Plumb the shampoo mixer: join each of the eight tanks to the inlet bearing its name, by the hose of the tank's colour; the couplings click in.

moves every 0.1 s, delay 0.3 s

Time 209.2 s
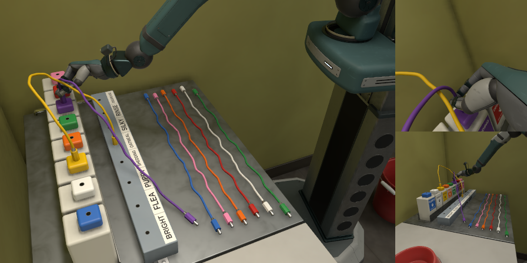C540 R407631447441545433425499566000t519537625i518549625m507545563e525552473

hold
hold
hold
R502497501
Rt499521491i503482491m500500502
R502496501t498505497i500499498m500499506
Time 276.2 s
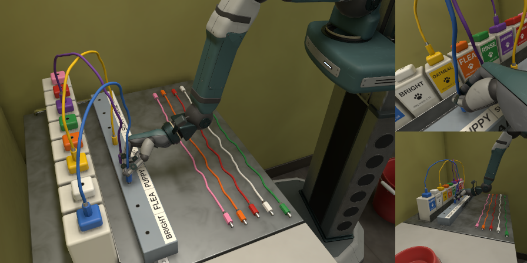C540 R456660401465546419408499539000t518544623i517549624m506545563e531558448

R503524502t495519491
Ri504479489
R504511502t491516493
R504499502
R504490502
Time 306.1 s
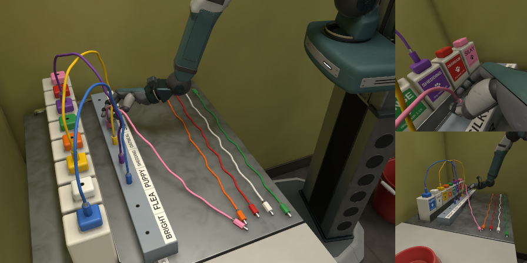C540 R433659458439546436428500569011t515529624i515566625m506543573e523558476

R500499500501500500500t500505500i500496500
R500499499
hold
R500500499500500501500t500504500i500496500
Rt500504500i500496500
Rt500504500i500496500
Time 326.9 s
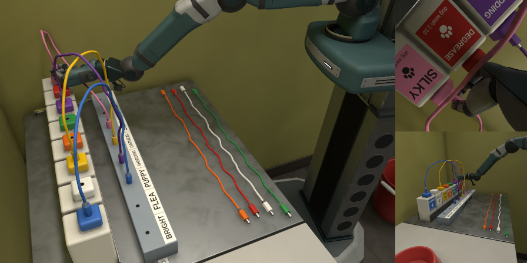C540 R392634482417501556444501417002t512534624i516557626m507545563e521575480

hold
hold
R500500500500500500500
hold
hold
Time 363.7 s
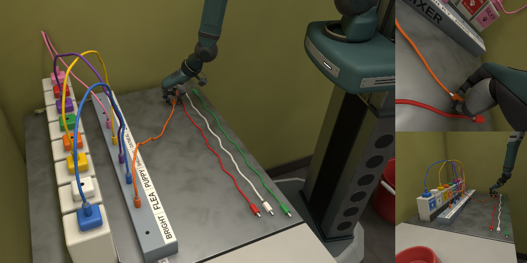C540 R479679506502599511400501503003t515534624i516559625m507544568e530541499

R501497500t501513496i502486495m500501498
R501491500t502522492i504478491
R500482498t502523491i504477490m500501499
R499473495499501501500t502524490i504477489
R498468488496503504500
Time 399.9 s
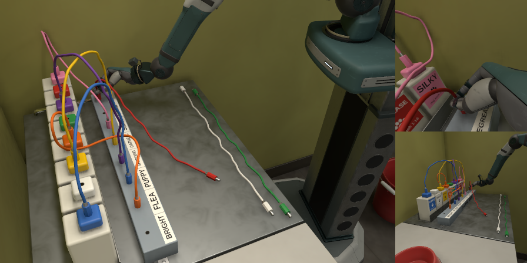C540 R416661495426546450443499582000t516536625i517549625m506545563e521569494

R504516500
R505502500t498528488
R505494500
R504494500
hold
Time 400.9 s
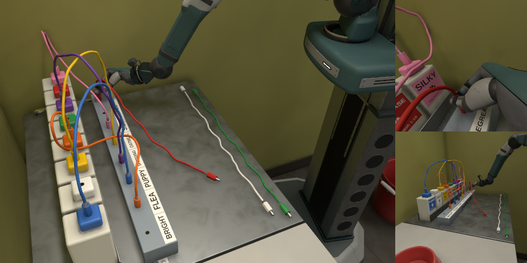C540 R415661495427547450443500582000t520539625i517548625m506545563e521567494

R502495501t498520491i504482491m500500502
Rt496504497i500500498m500499506
R503494501t496490499i498518501m500497509
R509493505500501500500t497486500i498519500m500498508
R517492510500502500500t498484501i498520501m500500506
R525493509502501499500t499491501i499508500
R532493504505499498500t500497500
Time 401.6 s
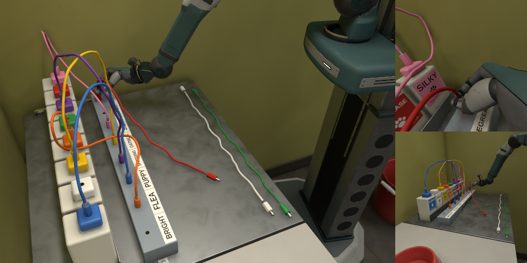C540 R416660495427547450443500582000t516536623i516555625m506543570e521566493

R539492493509496496500t500501500i500499500
R543492483513492494500
R541493475515489493500
R537495471515488493500
R534495469515487493500
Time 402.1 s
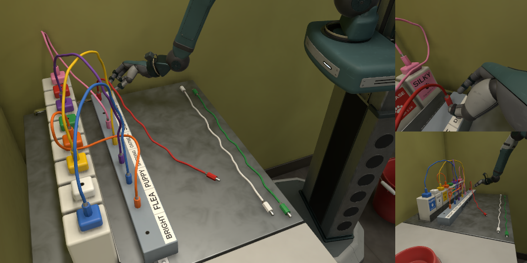C540 R432657497430554453442495581015t515525624i515568625m506543574e524555495

R533495469515487493500
R533495469514486494500
R533496470514486495500
R532496470514486495500
R531496470514486495500
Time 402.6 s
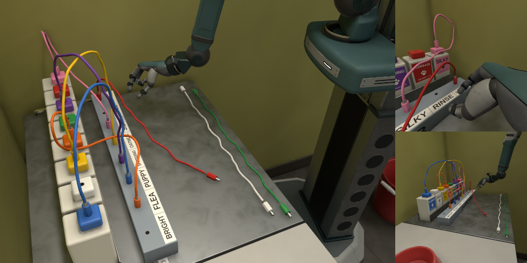C540 R451654484447573458425483564015t515526624i515568625m506543574e529540490

R530496471513485495500
R529498471513485495500
R528499471512485496500
R526500471512485496500
R524501471512484497500
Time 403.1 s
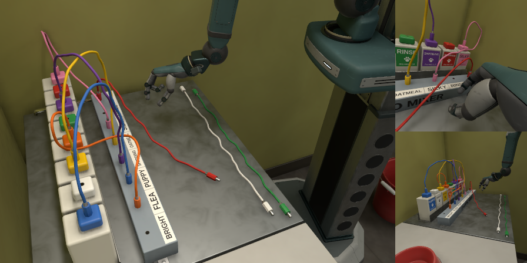C540 R468653470463587466411477538015t515526624i515568625m506543574e534531482

R522502470512484497500
R520504470512484497500
R519505470511484498500
R519506471511483498500
R518506471511483498500
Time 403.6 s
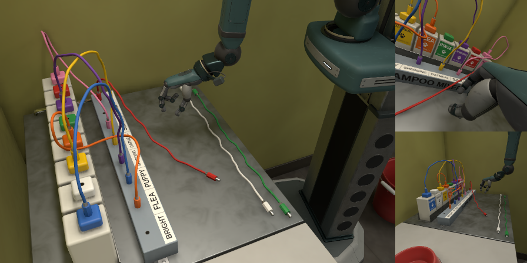C540 R481654457476594478403477507015t515526624i515568625m506543574e538525474

R518505471511483499500
R518505471510483499500
R518506471510483499500
R517506471510483499500
R518506472510483500500
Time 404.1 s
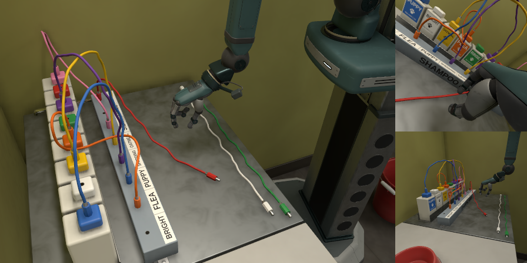C540 R491657443483598491406481473015t515526624i515568625m506543574e542524465

R518506472510483500500
R518506472509482500500
R518506472509482501500
R518509473509482501500
R518512474509483501500
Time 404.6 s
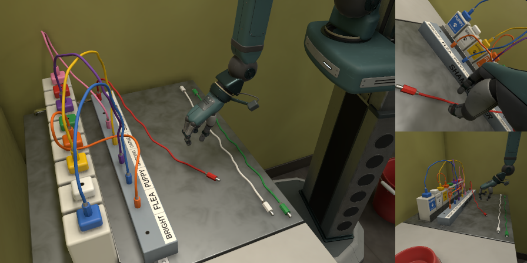C540 R500660430484599504418489443015t515526624i515568625m506543574e545524456

R516519476508484501500
R514524479506487501500
R509526487504492500500
R504523494
R501514499
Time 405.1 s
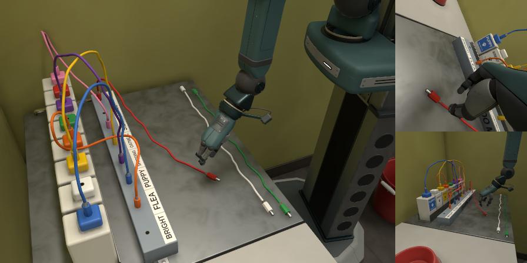C540 R508667418479597514439498421015t515526624i515568625m506543574e548528446

hold
R501500500
R501500500
R500501500
R500504500
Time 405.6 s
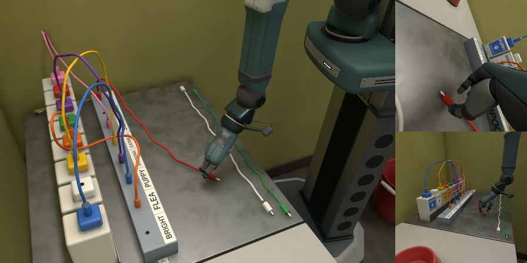C540 R510674416478596515443500418015t515526624i515568625m506543574e545535441

R501507501
R502511501
R501512501
R500511500
R500508500
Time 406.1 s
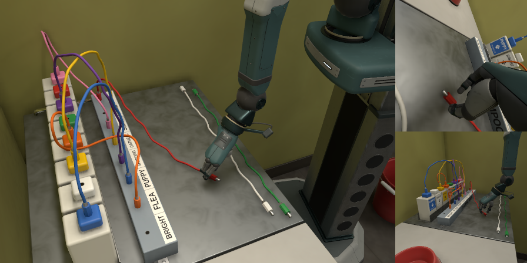C540 R510676416478596515443500418015t515526624i515568625m506543574e545537441

Rt501502500
Rt501508499i501494499m500500499
Rt502514497i502487497m500500497
Rt502518495i502483495
Rt503513497i502488497m500500497
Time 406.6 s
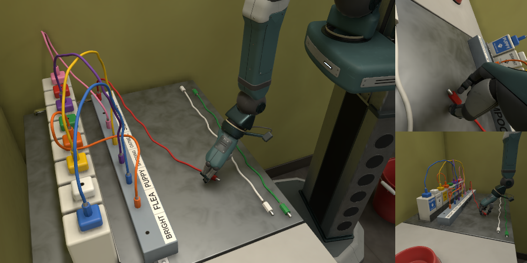C540 R510679416478596515443500418015t514526624i515568625m506543574e543540440

Rt502505499i501496500m500500497
R500504500t502503500i500498500m500500497
R500502500498505496500m500500497
R499501501496511492500i500499500m500500497
R498500501494515490500t502505499i500497500m500500497
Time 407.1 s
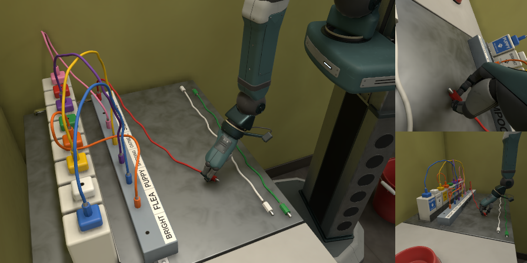C540 R510679416478596515443499418002t514534623i516560624m506543569e543540440

R499500501493516491500
R498500502492516492500t502506498i501496499m500500497
R498501502492516493500t502507499i501495499m500501498
R498501502491516493500
R499501502491517494500t501506499m500501499
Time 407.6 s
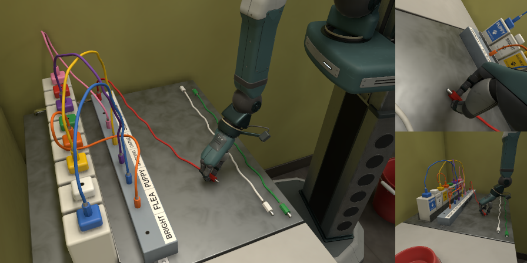C540 R510679416493599509427501431003t514534623i516560624m506543565e543539441

R499501502491517494500t501507498i500494498m500501499
R499501503490516495500
R499501503490516496500
R500501503490516496500
R500501503489516496500
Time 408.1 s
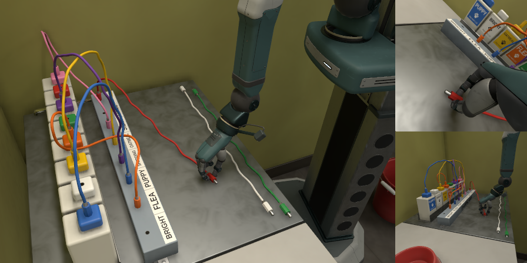C540 R510679416505600494411501454003t514535624i516560624m506545563e542539443

R500501503489515497500
R501501503490513498500
R501501502491511498500
hold
R500501501
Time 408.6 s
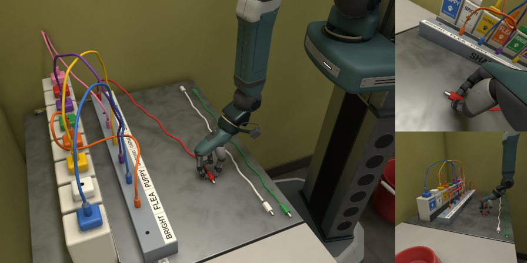C540 R510679417507596473402501480003t514535623i516560624m507545562e540541444

hold
R500501500500500500500
R500500500t502509497i502490497m500500501
R500494500t503517494i503483494
R500487501t503519493i503481493
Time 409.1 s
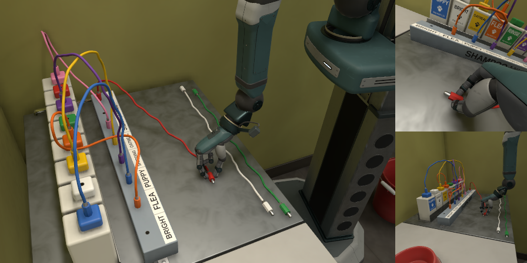C540 R510679417506594467401502487003t514535623i516560624m507545562e539542444

R498477502500499501500t502512496i501488496
R495470505501498503500t502509497i501492497m500500499
R489466512504496507500
R483467518507493510500
R479471522509492513500
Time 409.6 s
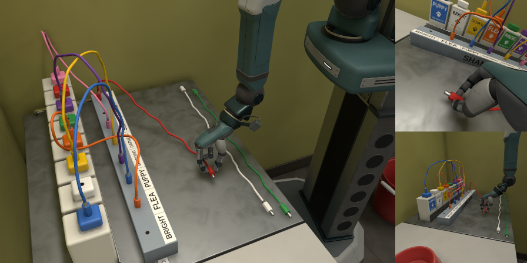C540 R509673418505594468401500487002t514535623i516559624m507545563e541538445

R478475523510491514500
R477478523511492515500
R478479524511492514500
R478480524512493514500
R478480523512493514500
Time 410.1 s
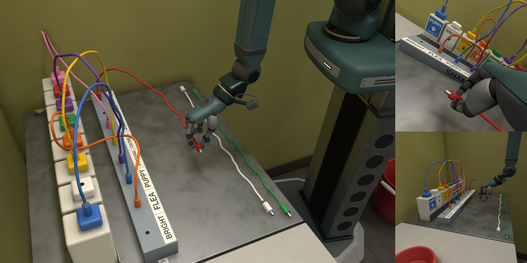C540 R500658427489597480405483473002t515535623i516560624m507545562e545525455

R478481523513493514500
R479481523514493513500
R479481523514494513500
R479481523514495513500
R479482522514495513500
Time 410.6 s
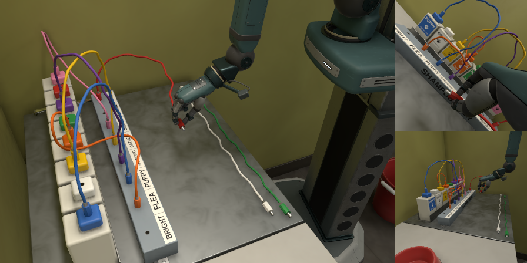C540 R487647440466594498416469456003t515535623i516560624m507545562e546521462

R479482522515495512500t500509497i502491497
R479482522516496512500
R479482522516496512500
R480483522516497511500
R479483522516497511500
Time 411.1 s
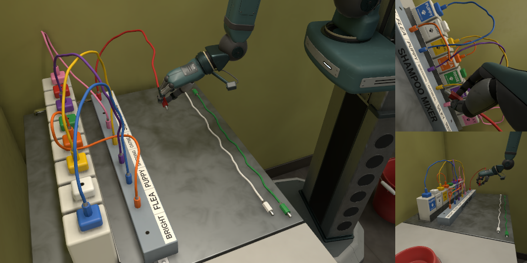C540 R476637451446582516428465440003t515535623i516560624m507545562e546518469

R479483521516497511500
R477484521517498511500
R471486519517498510500
R462488516517498510500
R454492510515498509500
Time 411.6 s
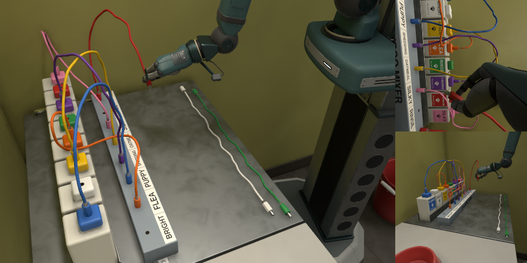C540 R465628462429562533439470426002t514535623i517560624m507545562e546517473

R448496505513498508500t501510497i501489497
R444499501511498506500t501513496i501487496
R444502497509499505500t501515495i502484494
R444503494508498504500t502518494i503482493
R444503493507498504500t503520492i504480491
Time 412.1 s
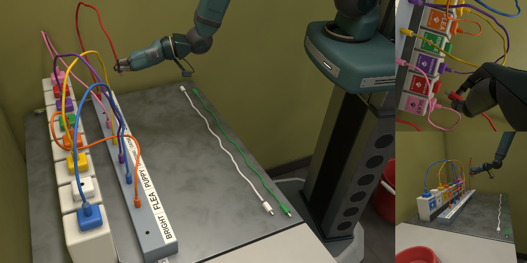C540 R442623468420540545445482418002t514535623i516560625m507545562e540523476

R446504493507499504500t503523491i504478490
R450506493507499504500t503522491
R457508493506499503500t503522491
R466510494504499503500t505522491i500478490
R479512495502499502500
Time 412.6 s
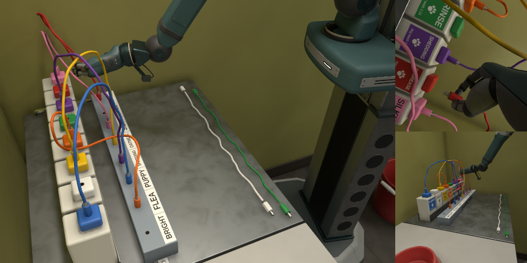C540 R413624467416527548448490415001t513536623i519559624m507545562e530540475

R490514496t508521492
R497510497t508519493i501481492
R500504498500500500500t508512497i500488496
Rt506509498i499491497
hold
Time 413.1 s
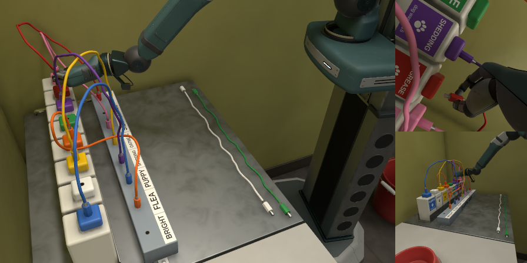C540 R400629465415521548450493414001t511536623i518559624m507545562e524556474

hold
Rt501510497
hold
hold
R500501501504500502500
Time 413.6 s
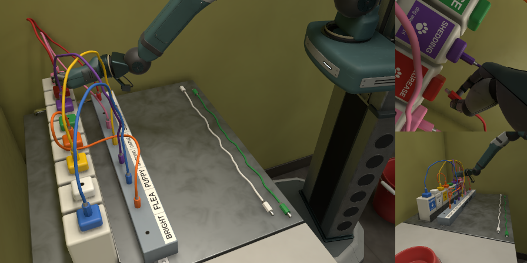C540 R401629464415521548450493414003t516535624i516560625m507545562e524557474

R500503503508499503500
hold
hold
R500500500500500501500t500510497
R500500500
hold
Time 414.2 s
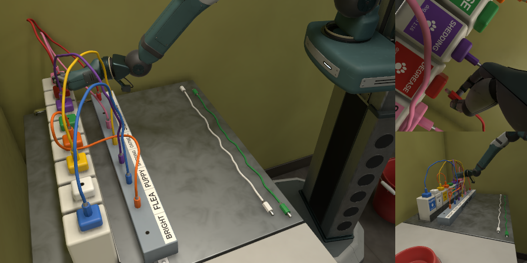C540 R401630465414516549450498413003t516535624i516560625m507545562e523558474

hold
hold
R500501499
R500503499
R500504499
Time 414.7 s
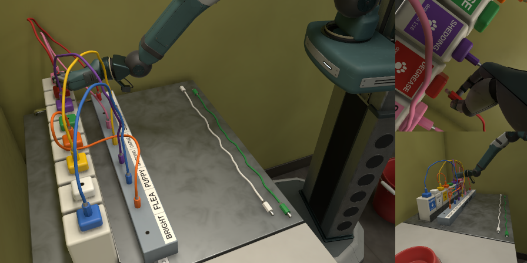C540 R400630465414515549450498413003t515535624i516560625m507545562e523558474

R500504500t500510497i502490497
R500504500
R500505500
hold
hold
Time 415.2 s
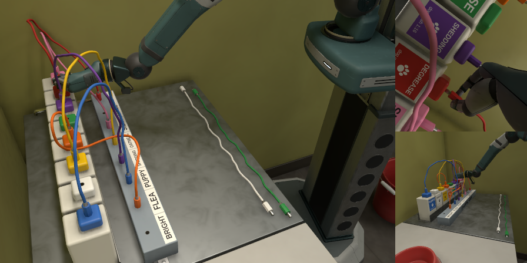C540 R400631465414515549451498413003t515535624i516560625m507545562e523559474

Rt501512496i502487495
Rt500514495i502484494
R500501500501500500500t501518493i503481492
R501501500503500503500t502520492i504479491
R502501499505499506500t503522491i505476490
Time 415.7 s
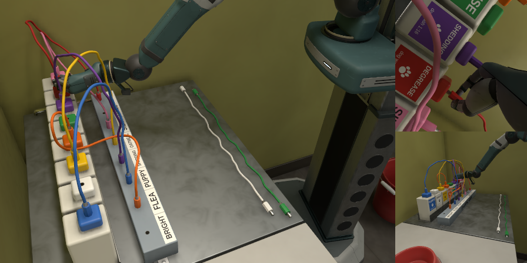C540 R400632465414515549451497413002t514535624i516560625m507545562e523560474

R502503499i503476489
R501505500502500502500
R500506501500500501500
R500508501
R500509501
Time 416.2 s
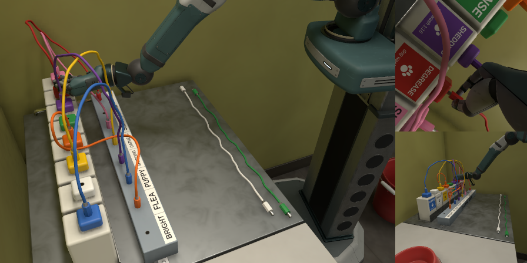C540 R401633464413508548451499413001t514536623i516560625m507545562e522562473

R500510502
R501511502
R501511502
Rt507520492
R500508502
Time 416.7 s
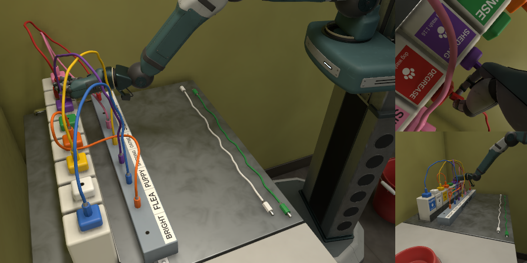C540 R401634464413506548452498413000t511537623i517560625m507545562e522565473

R500502502t510520492
R501498502
R501497502
hold
hold
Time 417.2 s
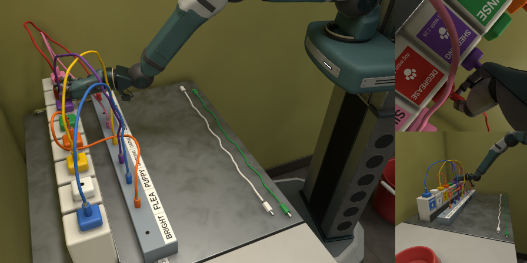C540 R401634464413506548451498413000t511537623i518560625m507545562e522566473

hold
hold
Rt508521492
hold
hold
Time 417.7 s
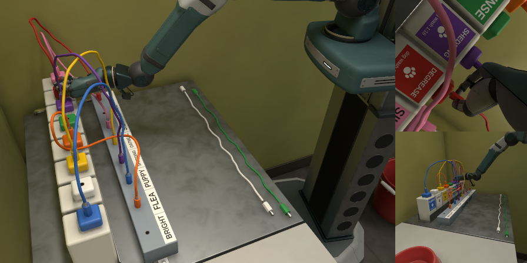C540 R401634464413507548451498413001t513537623i518560625m507545562e522564473

hold
hold
hold
Rt505513495i501485494
Rt501502499i500497499
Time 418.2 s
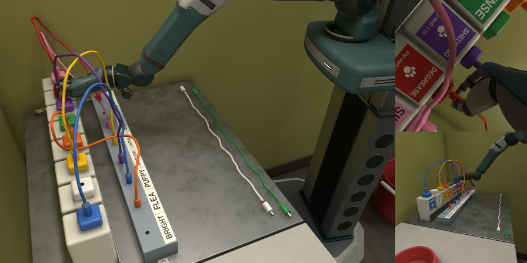C540 R401634465413507548451498413001t514536624i518560625m507545562e522564473

Rt500498500i500502500
Rt500497500i500504500
Rt500497500
hold
R499498500499500497500t501497500i499500500m500499503
R498493500495501491500m500499506
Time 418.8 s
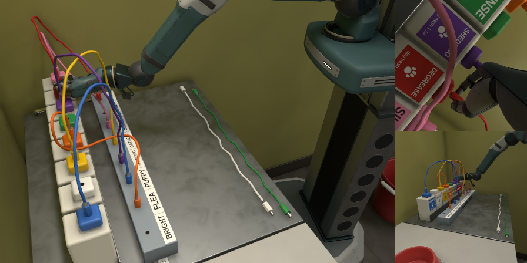C540 R401634465413507549451499413006t514533624i518563625m507545562e522564473

R498488501492502486500t501497500i498500500m500500507
R498486501490502483500i498501500m500500506
R497487501490503482500t501499501m500500506
R496486500491504483500m500499504
R497488500492504485500m500499503
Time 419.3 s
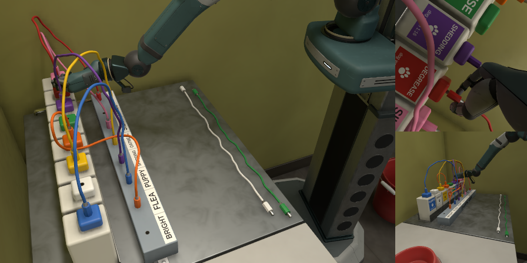C540 R400631465415522549450499413009t514530624i516564625m507544568e523559474

Rm500500502
R500498500498501497500
hold
hold
Rt500506500i500496500
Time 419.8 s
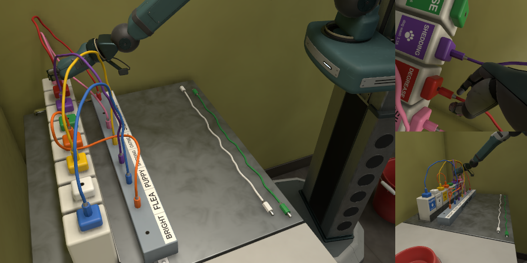C540 R400627465426547548446500416010t515529625i515565625m507543574e525550474

R501500501
hold
Rt500505500i501496500
Rt500505500i501496501
Rt500505500
Rt500505500i500495500
